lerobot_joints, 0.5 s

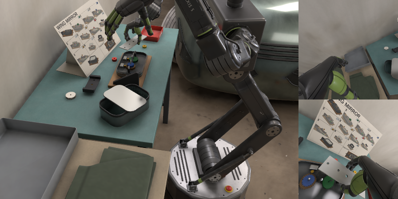R joints 108 61 -120 129 -128 85 -69, 432 -291 955, 0 0 -100, 79 -61 1, 51, tips 15 15 124, 24 80 126, 6 80 126, -10 42 56, -22 41 51. L joints 125 55 -67 75 83 -110 19, 459 382 1353, 0 0 -100, -100 0 0, 96, tips 15 12 123, 21 -106 124, 4 -106 125, -13 -107 122, -28 -104 102. Torso joints 431. Base. Camera 474 1226 1791, -7 -77 -63, -100 8 1
{"right_j1.pos": 107.9, "right_j2.pos": 60.8, "right_j3.pos": -119.6, "right_j4.pos": 128.9, "right_j5.pos": -128.1, "right_j6.pos": 85.4, "right_j7.pos": -69.2, "right_grip.pos": 53, "right_thumb_x.pos": 15.1, "right_thumb_y.pos": 14.5, "right_thumb_z.pos": 124.4, "right_index_x.pos": 23.6, "right_index_y.pos": 80.0, "right_index_z.pos": 125.5, "right_middle_x.pos": 6.2, "right_middle_y.pos": 80.1, "right_middle_z.pos": 125.6, "right_ring_x.pos": -10.1, "right_ring_y.pos": 42.4, "right_ring_z.pos": 56.0, "right_little_x.pos": -21.5, "right_little_y.pos": 41.4, "right_little_z.pos": 51.4, "left_j1.pos": 125.0, "left_j2.pos": 54.6, "left_j3.pos": -67.2, "left_j4.pos": 75.0, "left_j5.pos": 83.2, "left_j6.pos": -110.1, "left_j7.pos": 19.0, "left_grip.pos": 100, "left_thumb_x.pos": 15.1, "left_thumb_y.pos": 12.0, "left_thumb_z.pos": 123.1, "left_index_x.pos": 21.1, "left_index_y.pos": -105.7, "left_index_z.pos": 124.2, "left_middle_x.pos": 4.0, "left_middle_y.pos": -106.2, "left_middle_z.pos": 125.3, "left_ring_x.pos": -12.5, "left_ring_y.pos": -106.9, "left_ring_z.pos": 121.5, "left_little_x.pos": -28.1, "left_little_y.pos": -104.4, "left_little_z.pos": 102.2, "t1.pos": 431.2, "forward.pos": 0.0, "left.pos": 0.0, "turn_left.pos": 0.0}

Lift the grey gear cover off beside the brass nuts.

{"right_j1.pos": 107.9, "right_j2.pos": 67.6, "right_j3.pos": -120.1, "right_j4.pos": 116.0, "right_j5.pos": -118.6, "right_j6.pos": 99.5, "right_j7.pos": -50.6, "right_grip.pos": 37, "right_thumb_x.pos": 16.7, "right_thumb_y.pos": 36.6, "right_thumb_z.pos": 120.4, "right_index_x.pos": 22.8, "right_index_y.pos": 67.7, "right_index_z.pos": 123.4, "right_middle_x.pos": 5.5, "right_middle_y.pos": 67.9, "right_middle_z.pos": 122.2, "right_ring_x.pos": -10.2, "right_ring_y.pos": 42.6, "right_ring_z.pos": 55.6, "right_little_x.pos": -21.1, "right_little_y.pos": 41.4, "right_little_z.pos": 51.4, "left_j1.pos": 125.1, "left_j2.pos": 54.5, "left_j3.pos": -67.2, "left_j4.pos": 74.9, "left_j5.pos": 83.1, "left_j6.pos": -110.1, "left_j7.pos": 18.9, "left_grip.pos": 100, "left_thumb_x.pos": 15.1, "left_thumb_y.pos": 12.0, "left_thumb_z.pos": 123.1, "left_index_x.pos": 21.1, "left_index_y.pos": -105.7, "left_index_z.pos": 124.2, "left_middle_x.pos": 4.0, "left_middle_y.pos": -106.2, "left_middle_z.pos": 125.3, "left_ring_x.pos": -12.5, "left_ring_y.pos": -106.9, "left_ring_z.pos": 121.5, "left_little_x.pos": -28.1, "left_little_y.pos": -104.4, "left_little_z.pos": 102.2, "t1.pos": 430.7, "forward.pos": 0.0, "left.pos": 0.0, "turn_left.pos": 0.0}
